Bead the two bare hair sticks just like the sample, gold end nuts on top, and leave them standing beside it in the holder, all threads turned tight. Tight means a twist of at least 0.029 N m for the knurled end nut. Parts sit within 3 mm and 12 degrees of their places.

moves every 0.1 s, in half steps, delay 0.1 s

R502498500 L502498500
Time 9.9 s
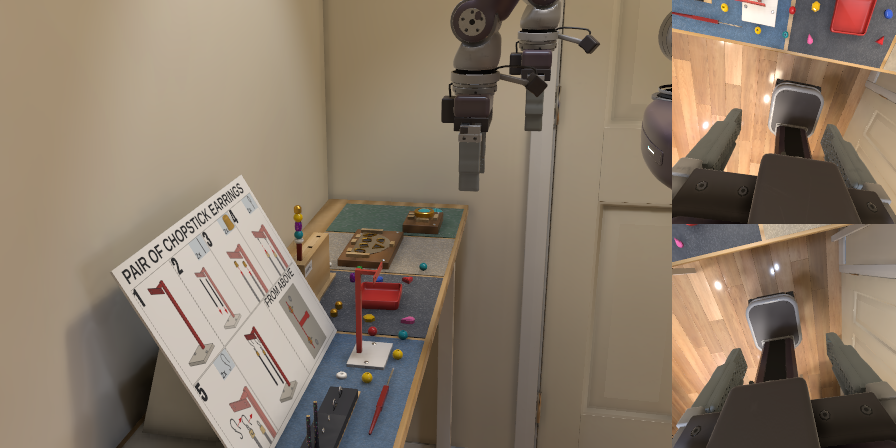C519 R586573604501600500525500597094e629461603 L548579540500600500525500597094e591471526

B504499500
B513498500
B525496501
B538493502
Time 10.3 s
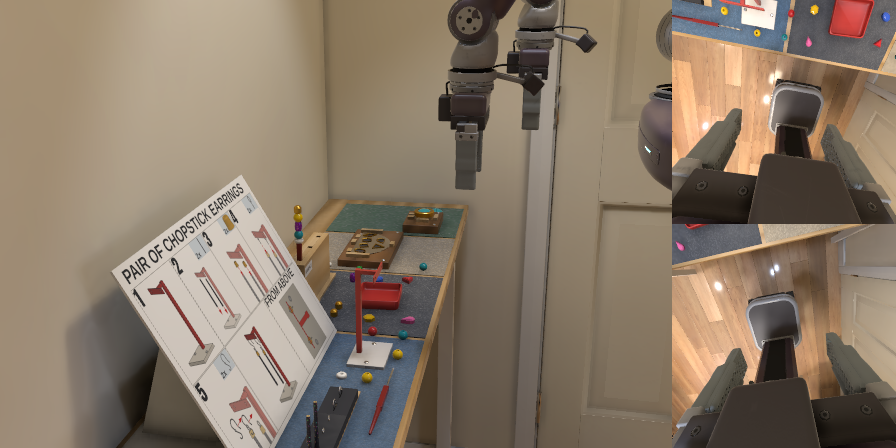C519 R584573605501600500525500597094e627461604 L545579541500600500525500597094e589471527

B547491502
B554490502
B558490502
B558489502
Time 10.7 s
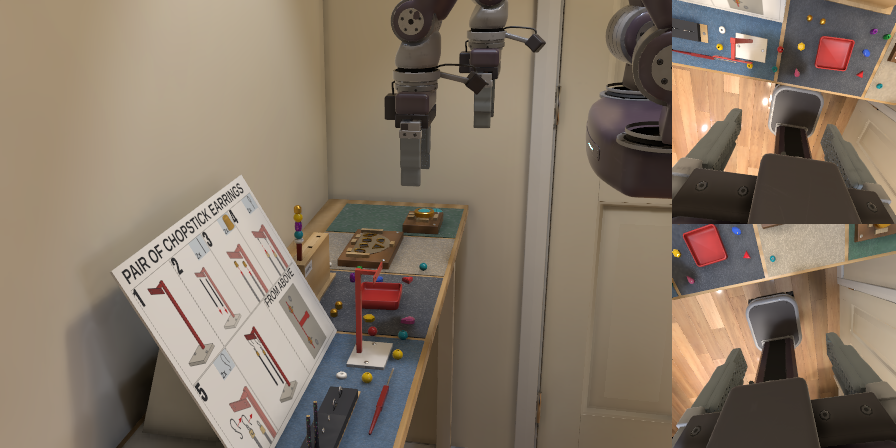C519 R565573613501600500524500597094e609461612 L528579549500600500524500597094e571471534

B554490502
B550491502
B540493501
B530495501
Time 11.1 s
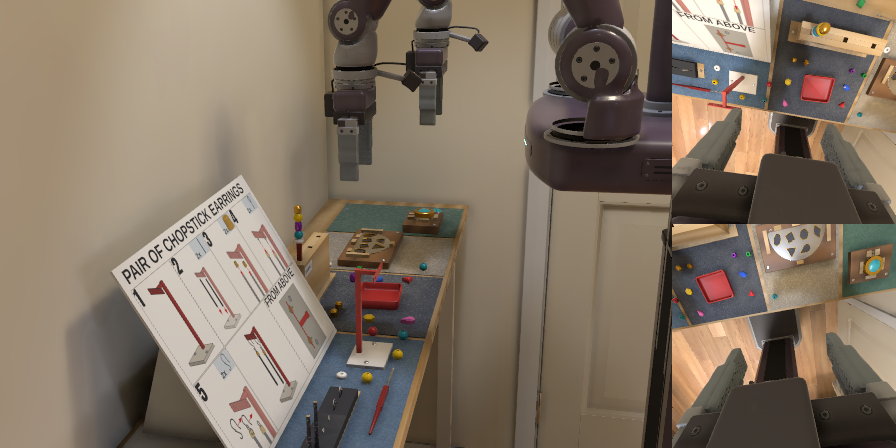C519 R540573624501600500524500597094e587461622 L503579560500600500523500597094e549471544

B518497500
hold
hold
hold
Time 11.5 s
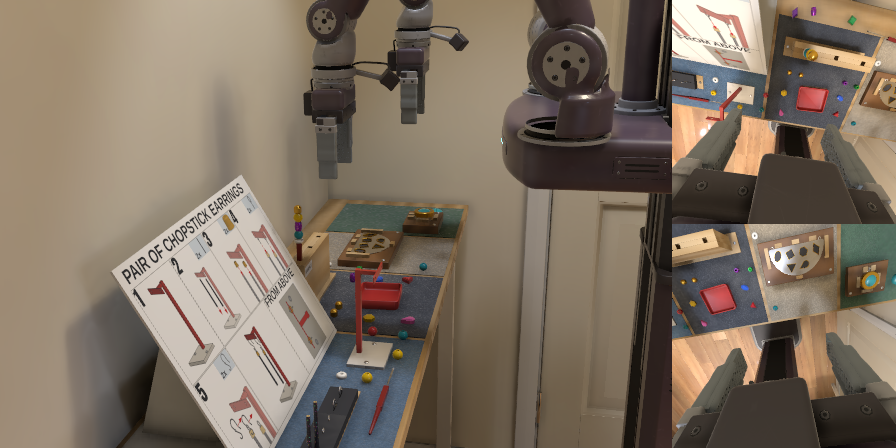C519 R535573626501600500524500597094e579461626 L497579562500600500523500597094e541470547

hold
hold
hold
hold
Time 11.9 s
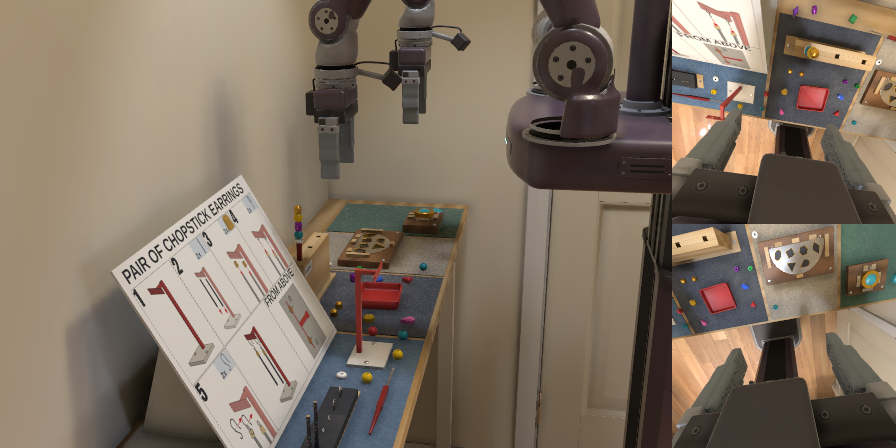C519 R535573626501600500524500597094e578461626 L497579562500600500523500597094e541471548

hold
R521496523 L505514522504488496500
R538494549 L502534548506474492500
R548494568 L500544560506468490500
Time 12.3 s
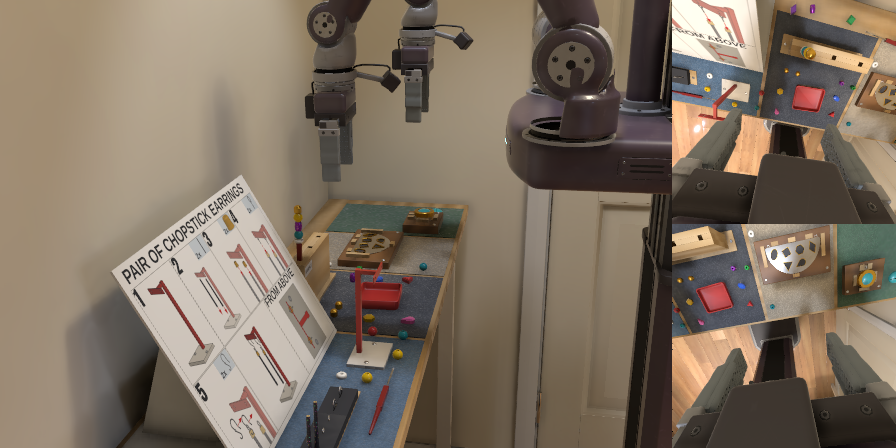C519 R537573629501600500524500597094e580461626 L498582565503600502517498598094e540472549

R557492580 L500546566508466490500
R563490582 L500544566510464490500
R565490582 L502544564510464490500
R563490580504500498500 L502544562512466490500
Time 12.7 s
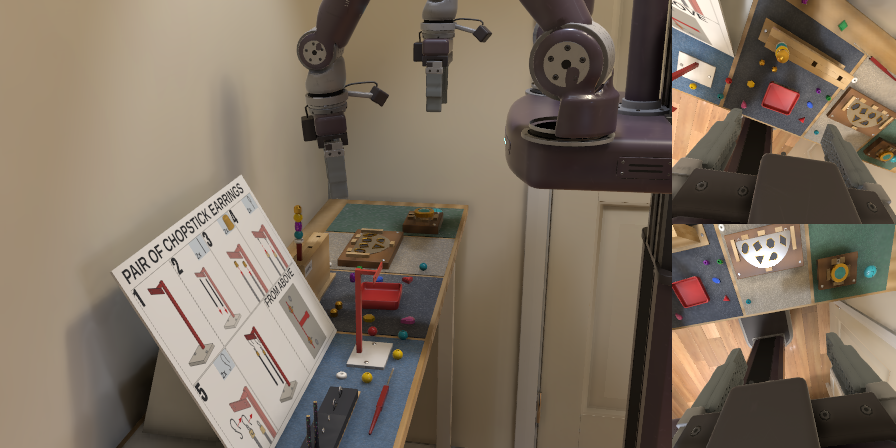C519 R549571646500600498524501597094e589459630 L497592579510599508490493599094e532480556

R563492580 L500544564512466490500
R563492580 L498546566510464490500
R561492578 L498546564510464490500
R552492566 L498544564510464490500
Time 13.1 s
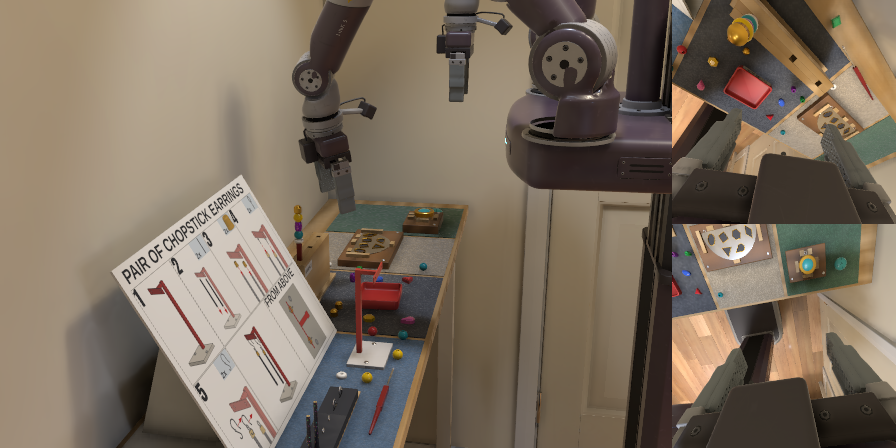C519 R562570663500600498524502597094e594458633 L497602594515597518464489593094e526490563

R540492549 L498544562510464490500
R523494525 L494542560512464492500
R510498508 L490540556512464492500
L488538552510464490500
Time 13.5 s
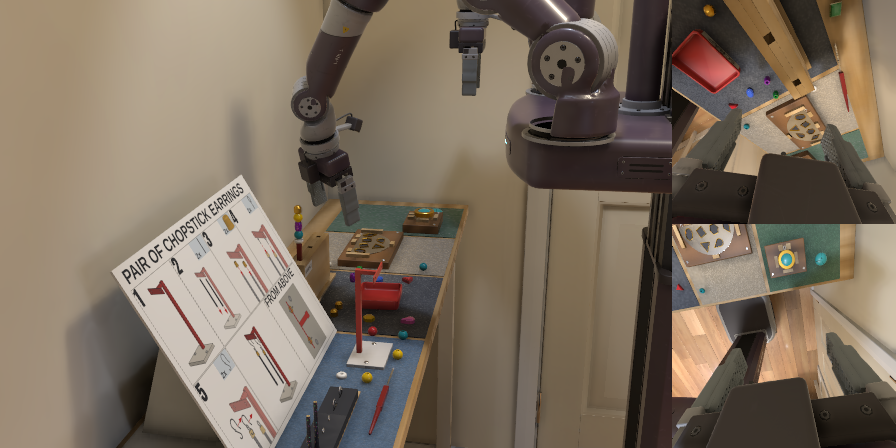C519 R569569672500600499524501597094e596458635 L496611606517595527443487581094e522501569

R502498498 L486538553510464490460
L480540553512466490460
L474542555512466490460
L466542555510464490471
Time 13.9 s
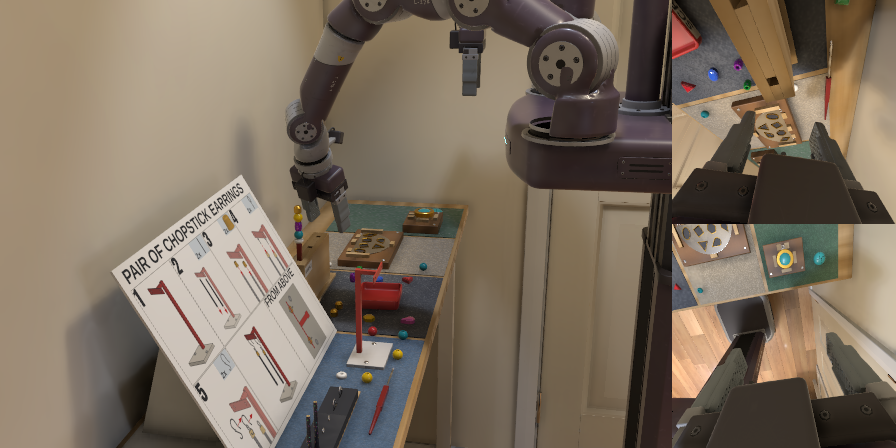C519 R569569672501600500524500597094e596458635 L491621619516591538421489560054e518513574

L462542551510464492500
L460538545510468492500
L461530535508472494500
L475516519506482498500
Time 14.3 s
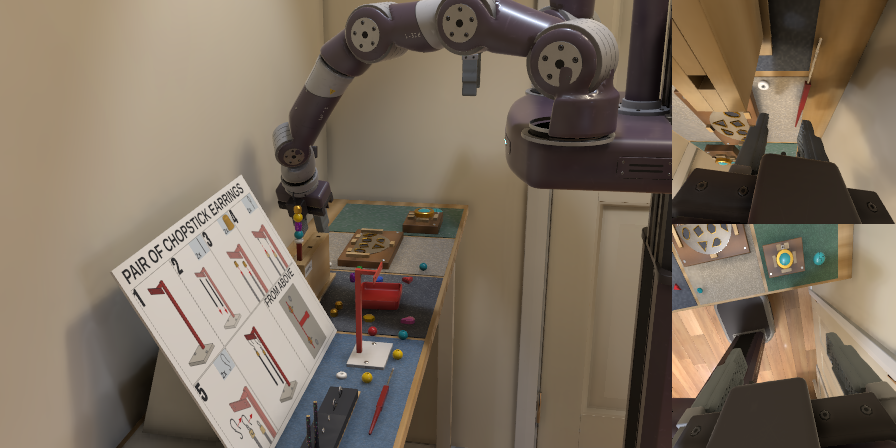C519 R569569672501600500524500597094e596458635 L484629629514588546409493541036e516528577

hold
hold
hold
hold
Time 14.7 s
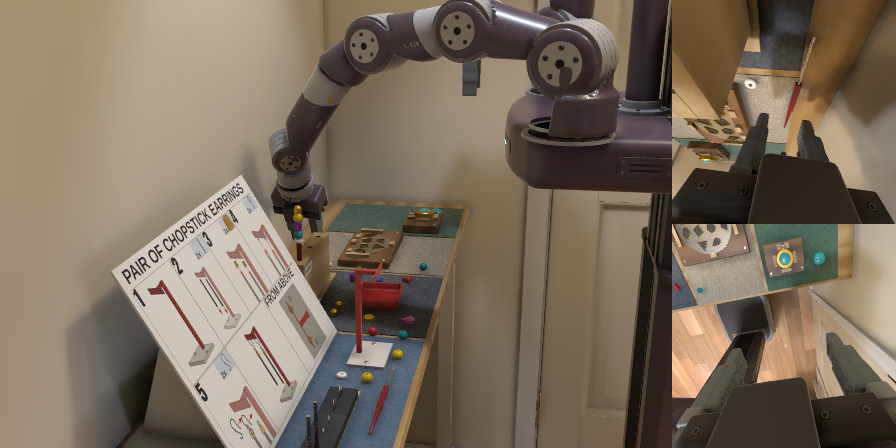C519 R569569672501600500524500597094e596458635 L481631632511587549406493534036e515532577

hold
hold
R502496496 L502496496
hold
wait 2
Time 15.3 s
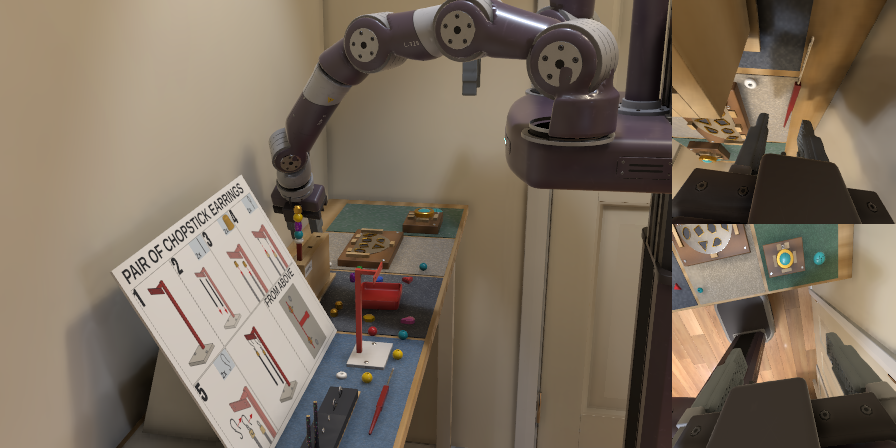C519 R569568672501600500524500597094e596458635 L481631632511587549406493534036e515532577

L500498500500500500483
hold
L502498498
hold
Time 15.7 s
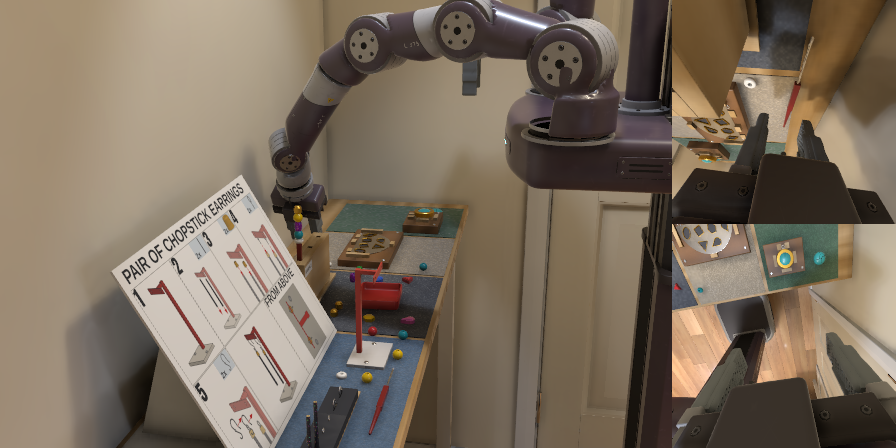C519 R569568672501600500524500597094e596458635 L481631632511587549406493534036e515532577

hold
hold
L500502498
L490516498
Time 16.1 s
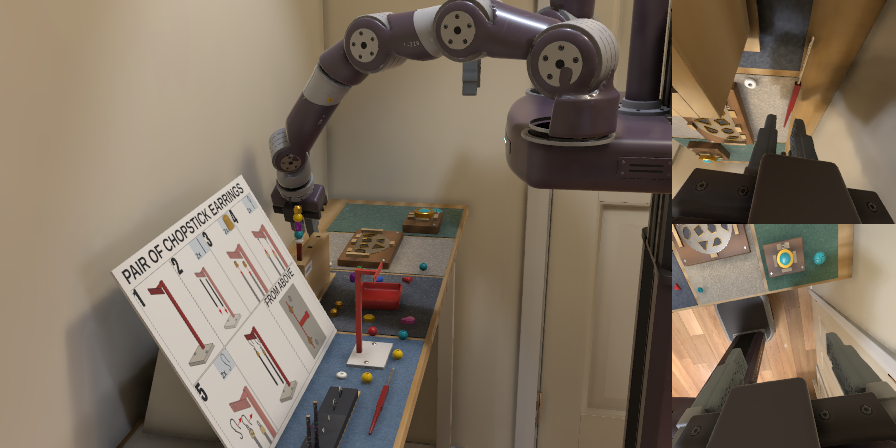C519 R569568672501600500524500597094e596458635 L481631632511587549406493534019e515532577

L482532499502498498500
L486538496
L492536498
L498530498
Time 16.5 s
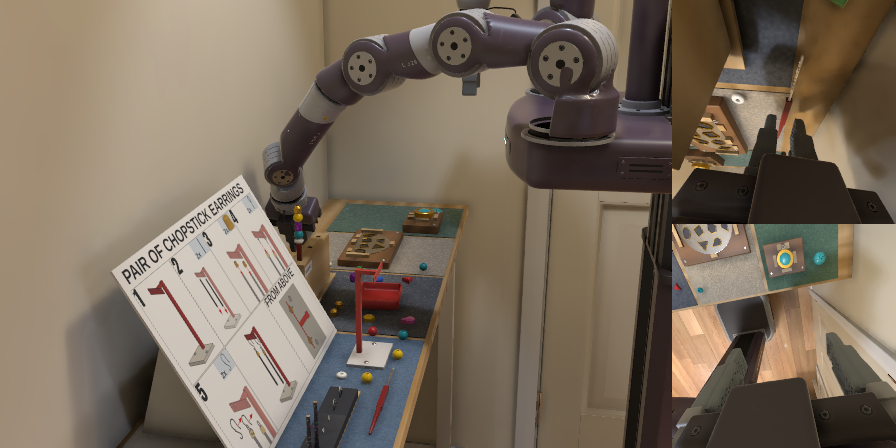C519 R569568672501600500524500597094e596458635 L478638632512586549406494533019e514541576

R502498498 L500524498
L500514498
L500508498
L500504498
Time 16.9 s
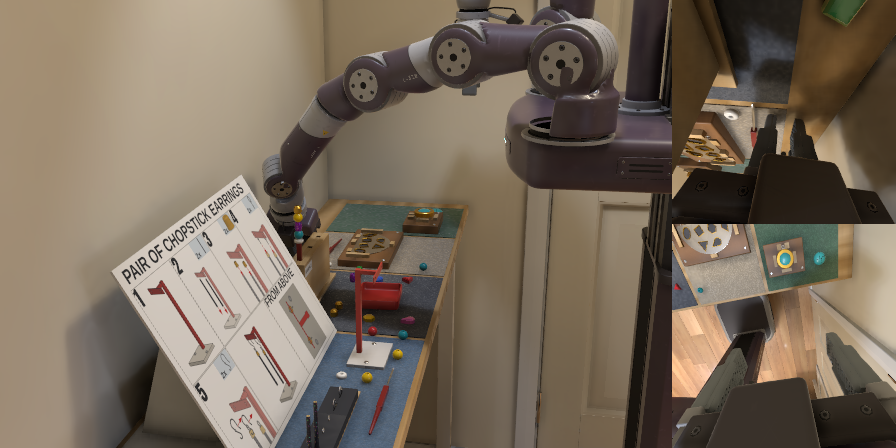C519 R569568672501600500524500597094e596458635 L477642632511586549406494533019e514547576

hold
hold
L502472498500500502517
L504444498
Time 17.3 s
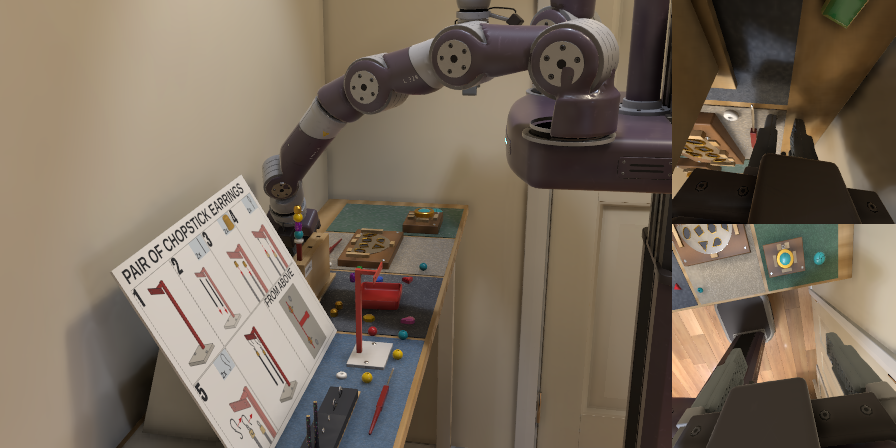C519 R569568672501600500524500597094e596458635 L477642632512586549406494533019e514548576

L506432498
L508440496
L506460498
hold
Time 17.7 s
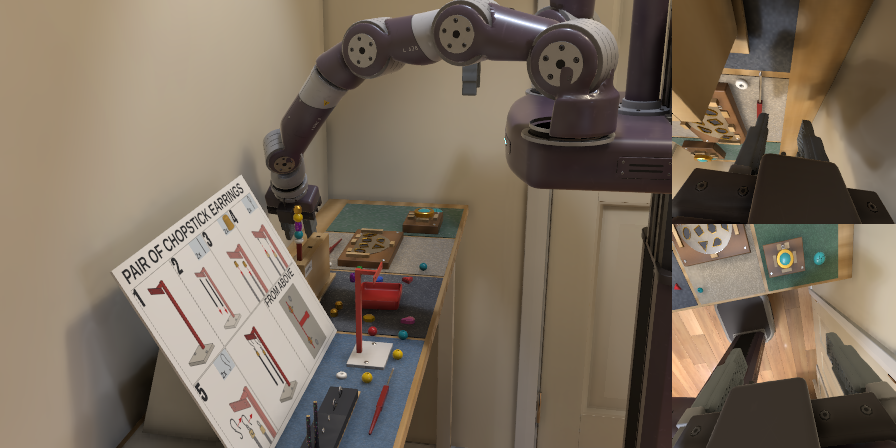C519 R569568672501600500524500597094e596458635 L478631632510586550406492533036e514534576

hold
L500498498
L504498500500500498500
L524500513498500496500
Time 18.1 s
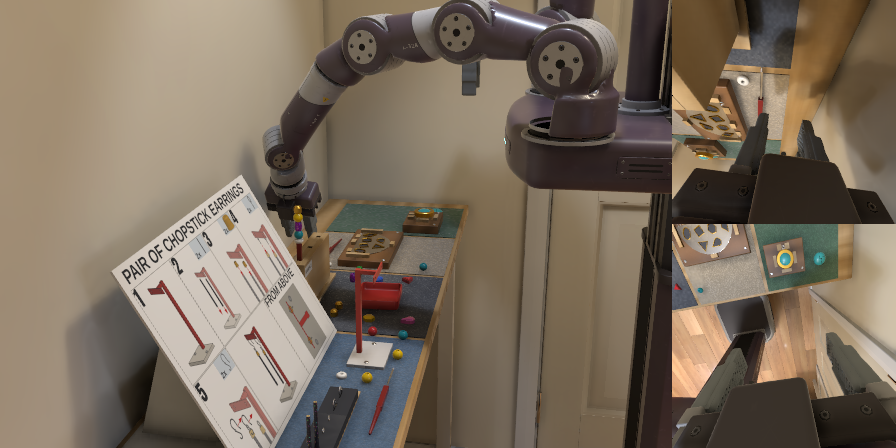C519 R569568672501600500524500597094e596458635 L478629632511586549406493533036e514532576

L545504526498500492500
L551506532498500492500
L547506528498500492500
L529502515
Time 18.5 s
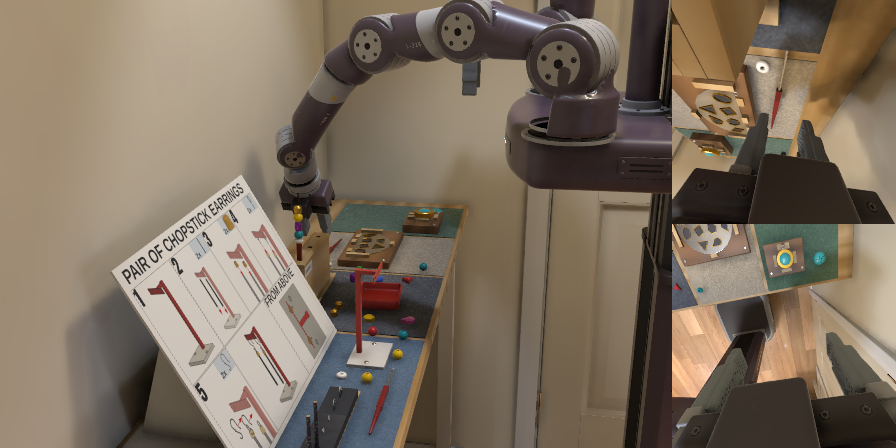C519 R569568672501600500524500597094e596458635 L486630637515587548406498533036e517533580

hold
hold
hold
L502520498500502500483
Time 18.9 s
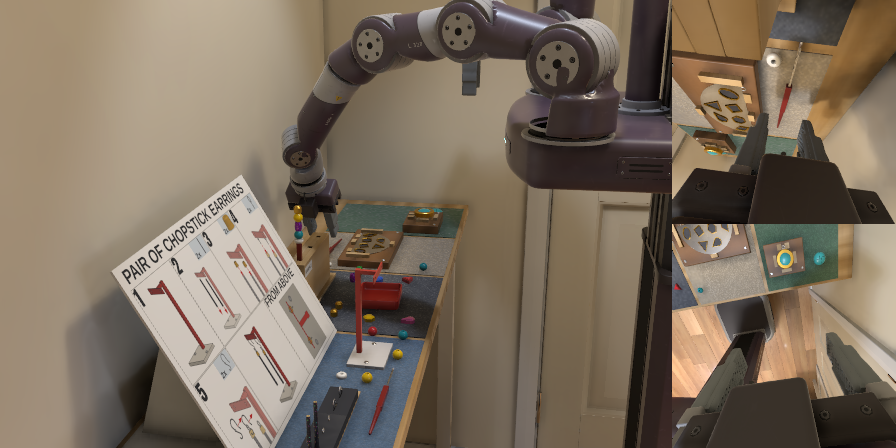C519 R569568672501600500524500597094e596458635 L489631639517586547406500533036e518533582

L502540500
L502542500
L502536498
L502526496
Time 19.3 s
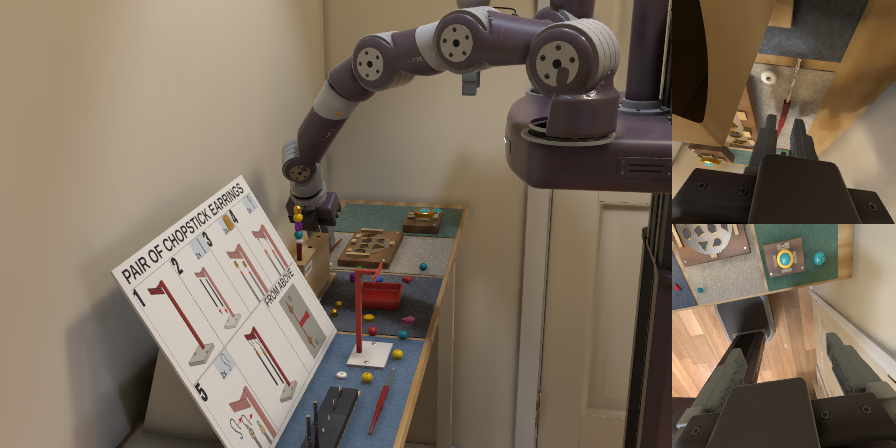C519 R569568672501600500524500597094e596458635 L489637639517587547406501534019e518540582

L502518496
L500512498
L502508498
hold
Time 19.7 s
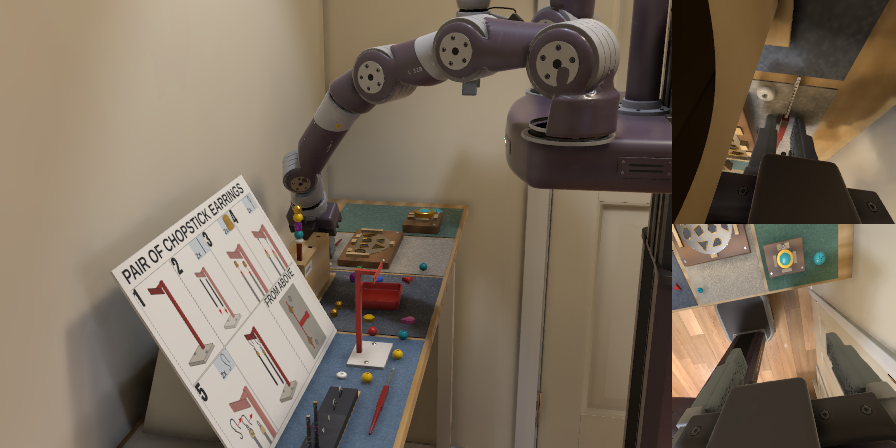C519 R569568672501600500524500597094e596458635 L489643639517587547406500534019e519545582

hold
L502498498
L502496498500500500481
hold
hold
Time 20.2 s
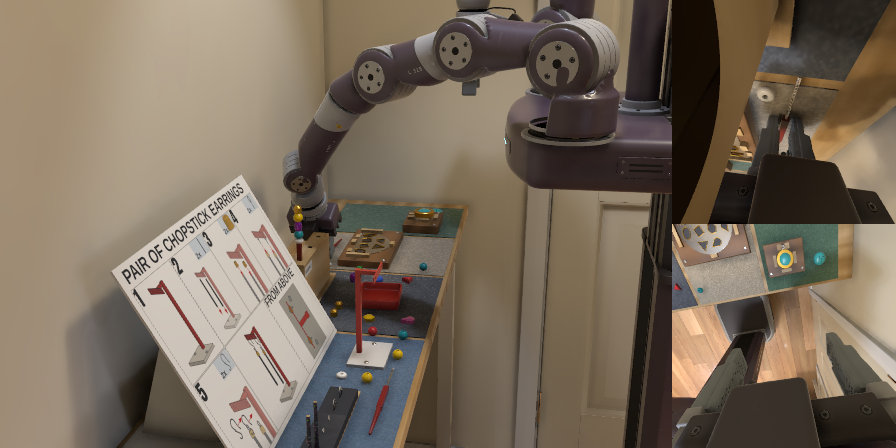C519 R569568672501600500524500597094e596458635 L489643639517587547406500534007e519545582

hold
L500492498
L500466498
L502438498
L504428492498504502500
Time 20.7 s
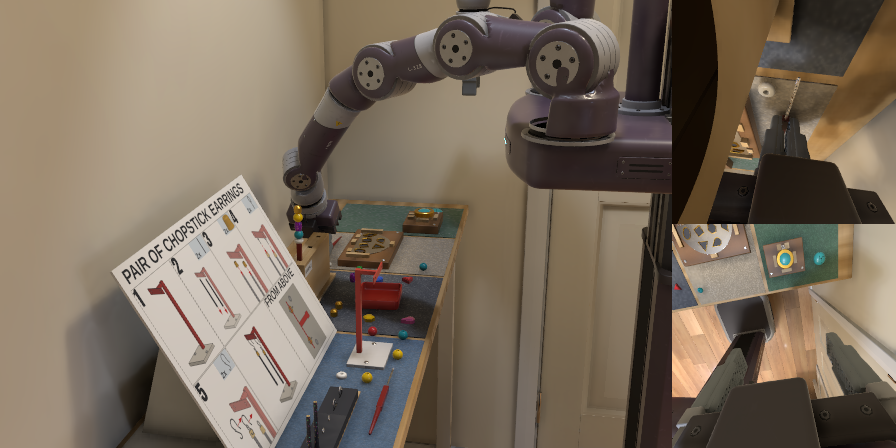C519 R569568672501600500524500597094e596458635 L489640639517586547406500534007e518542582

L505434484496508506500
L505450480492516512500
L505466478487522518500
L505474474485526523500
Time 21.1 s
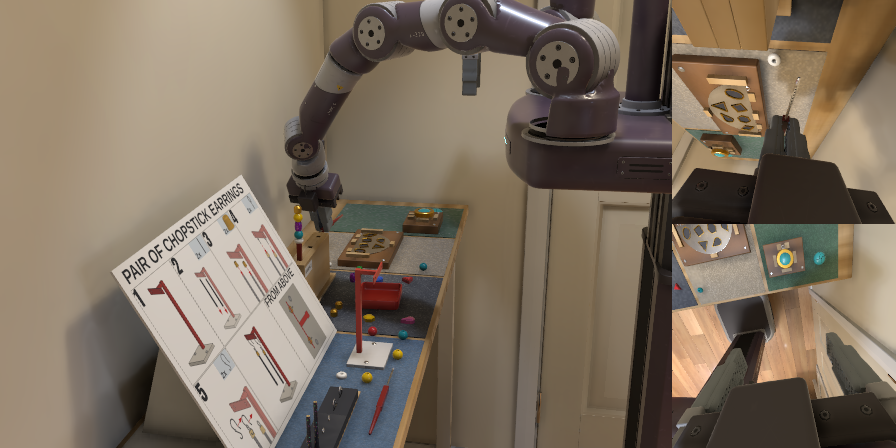C519 R569568672501600500524500597094e596458635 L490627637515588544408496539007e519527582

L505478472487526524500
L505478470487526524500
L507476470487526524500
L507476470485526525500
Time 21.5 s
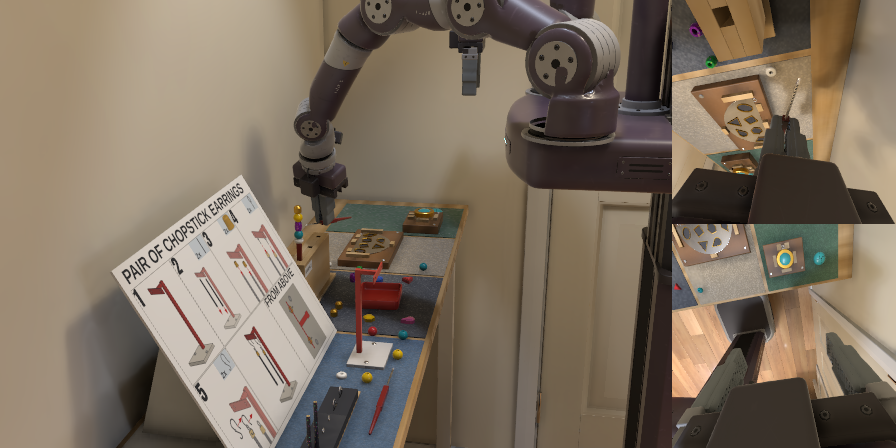C519 R569568672501600500524500597094e596458635 L490622631505594533419485556007e523517582

L505478470485526525500
L505478470487526522500
L507476470487526522500
L507476470487526524500
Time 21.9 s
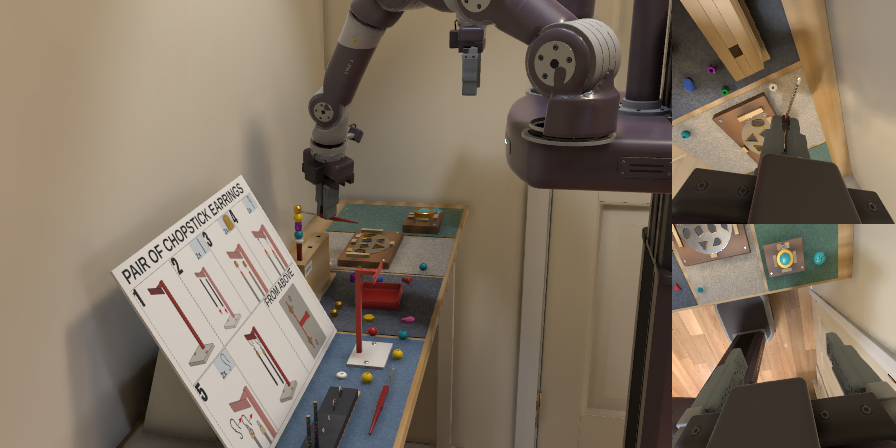C519 R569568672501600500524500597094e596458635 L491617625493597524435478572007e527508582

L505476470485526525500
L505476472485524525500
L507476474487526524500
L507476474487526522500
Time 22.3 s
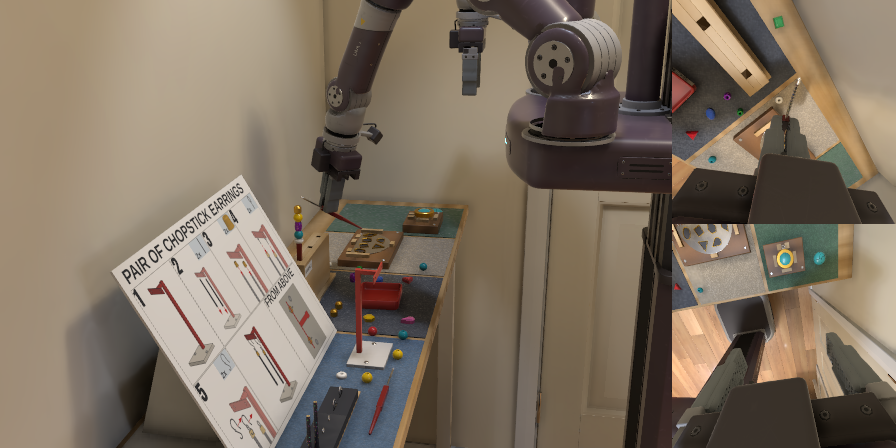C519 R569568672501600500524500597094e596458635 L492612618479596516454476585007e532500582

L507474472487526522500
L507474472487526524500
L507476472487526524500
L505476470487524522500
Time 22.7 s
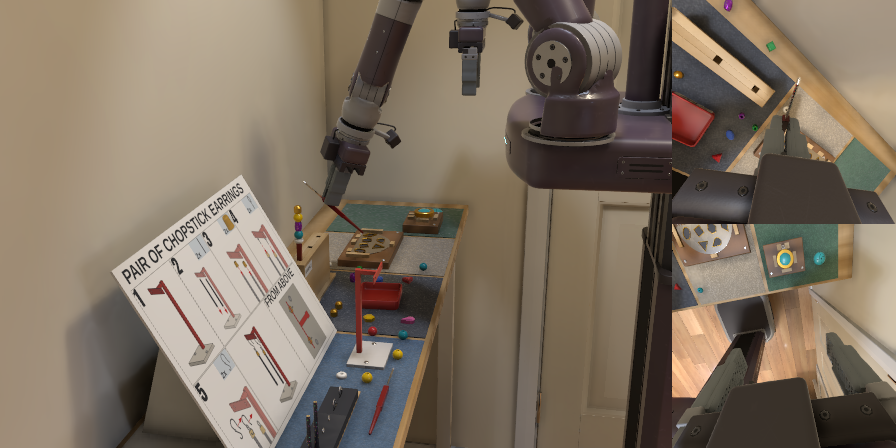C519 R569568672501600499524500597094e596458635 L492607613465593513476478595007e540497578

L505476470487524522500
L505476472487526524500
L505476472487526524500
L505476472485524523500
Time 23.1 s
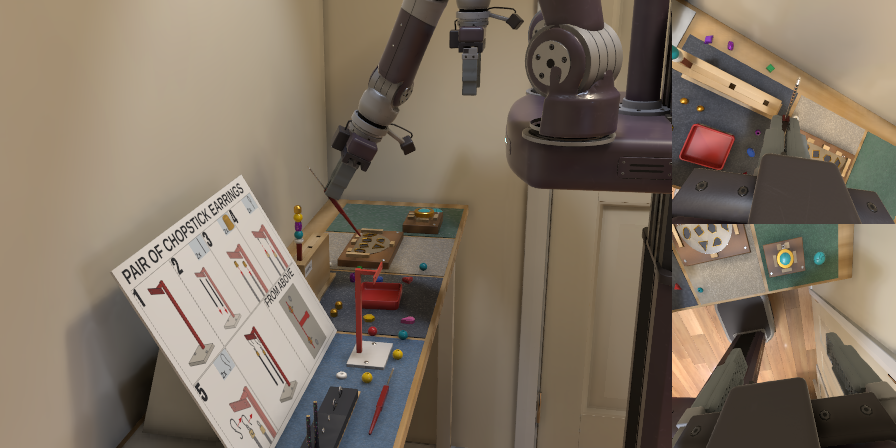C519 R569568672501600499524500597094e596458635 L493602607450586513499485599007e549497569

L507476474487524522500e531494475
L505476476487524522500
L503480478489520520500
L502488486492512512500
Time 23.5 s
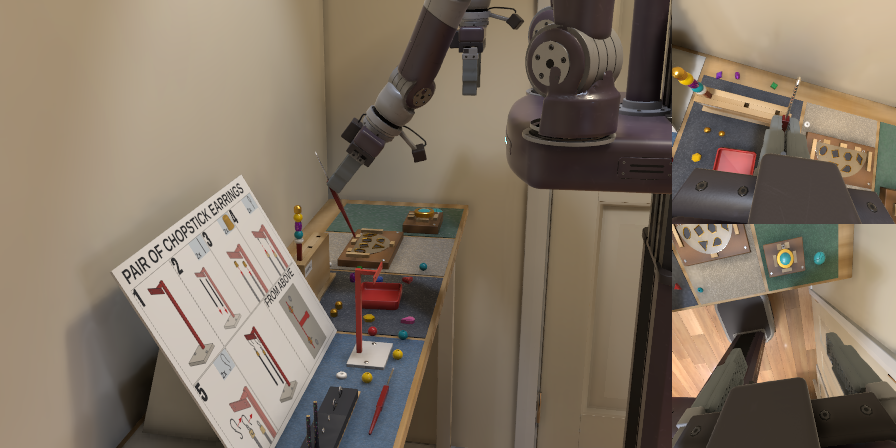C519 R569568672501600499524500597094e596458635 L494597602438577515519496598007e557497563

L502496494
hold
hold
L486496500505500516500e502510504
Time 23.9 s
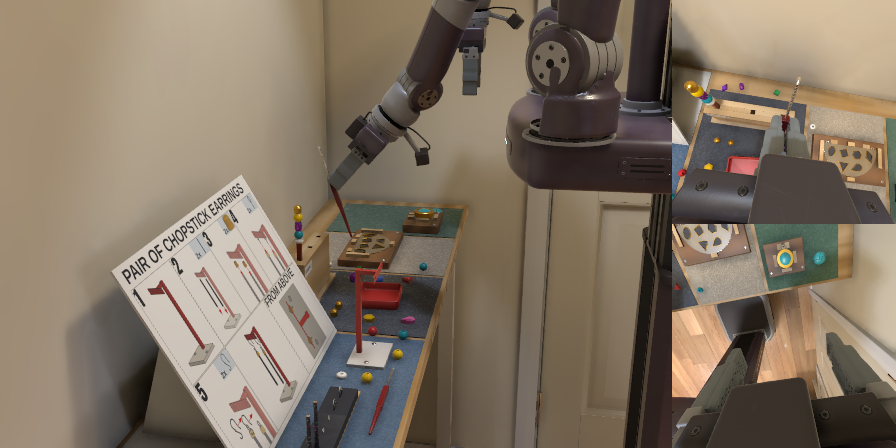C519 R569568672501600500524500597094e596458635 L494595600435574516524501597007e558497561

Re502502496 L474490505507500530500e502526506
Re502498498 L470488509509498536500e502536508
Re500496502 L472488511509498536500e498536512
L480494509507500526500e495526516
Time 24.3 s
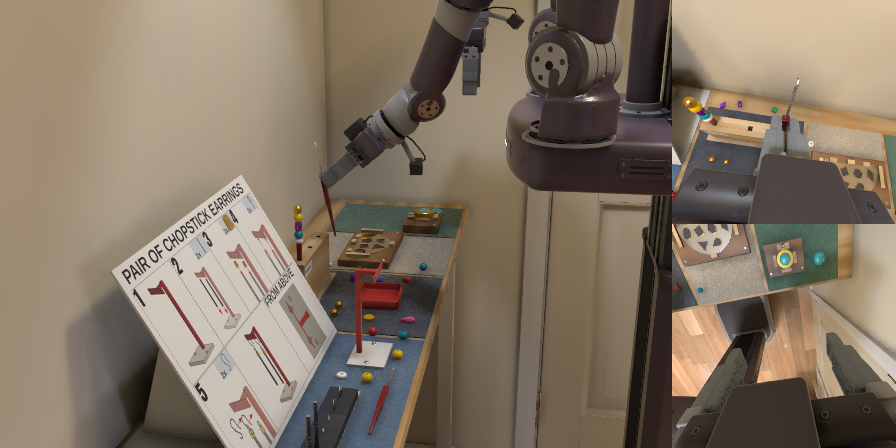C519 R569568672501600500524500597094e596459635 L490594602423562518523501597007e559501562

L490500504505500516500e494516512
L496504502e494510510
L500510498e492508510
L500512498e490508510
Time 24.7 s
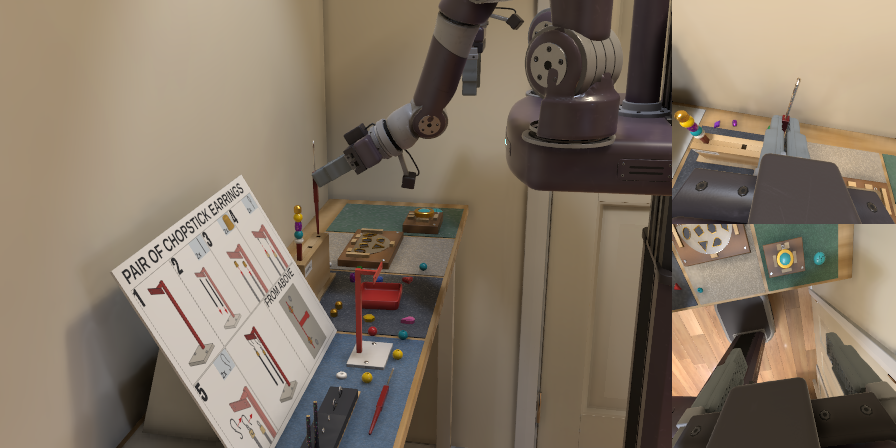C519 R569568672501600500524500597094e596459635 L487594603416550520523500597007e557506565

L500516498e490510510
hold
L502502498
hold
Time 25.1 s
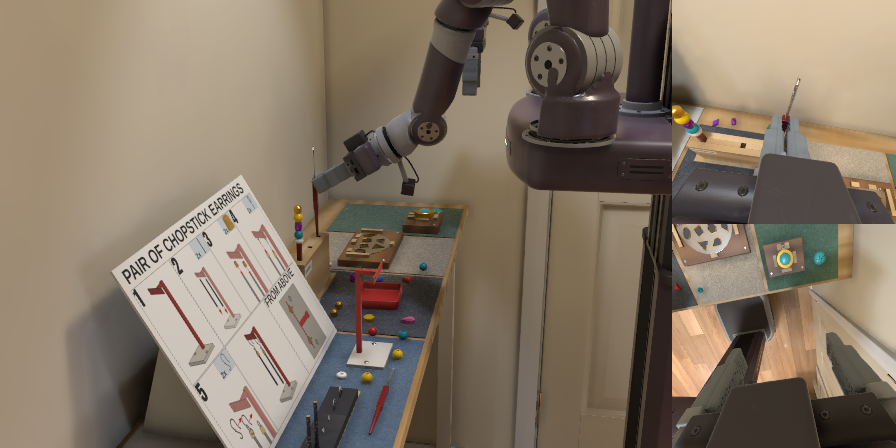C519 R569568672501600500524500597094e596458635 L486596603416550520523500597007e556507567

hold
L500524498e487516516
Re500498500 L500552498e481536525
Re500498500 L502558498e483546521
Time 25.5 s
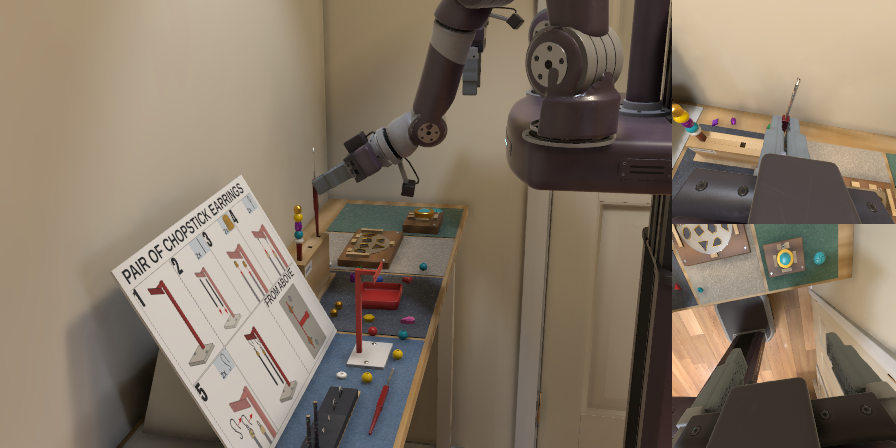C519 R569568672501600500524500597094e596458635 L487598603416550520523500597007e555508568

Re500498500 L502554496e485542519
L502544496
L502536496
L502536494
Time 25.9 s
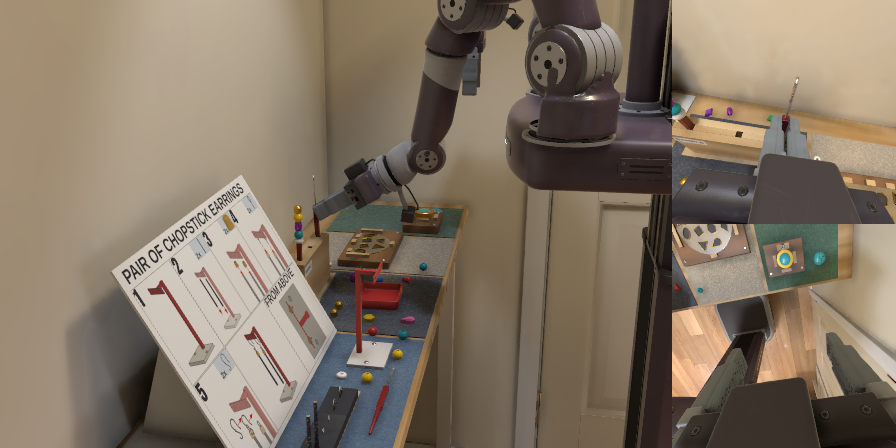C519 R569568672501600500524500597094e596458635 L486610604416550520523500597007e551518572

L500540494
L500524494
hold
L500502494
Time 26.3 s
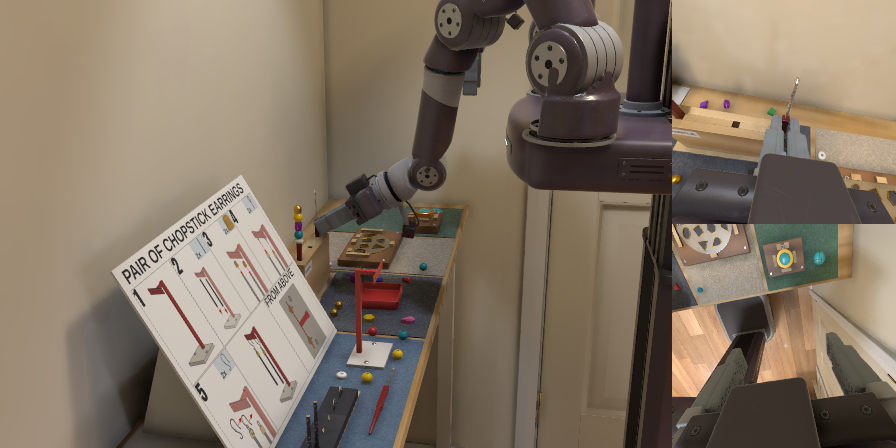C519 R569568672501600500524500597094e596458635 L487617604415549521524500597007e550524574

hold
L500502494498500500515
hold
hold
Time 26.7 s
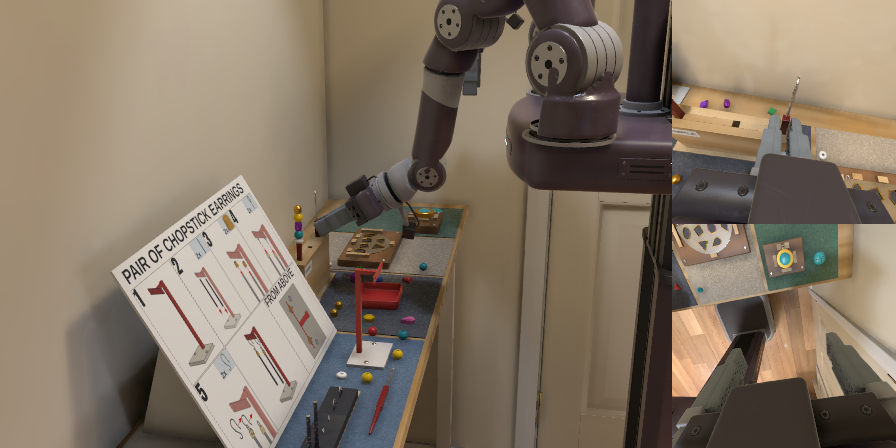C519 R569568672501600500524500597094e596458635 L487617603416549521524500597022e550524574

hold
L506494498
L524472493
Re500498500 L538448491500498496500e524442495
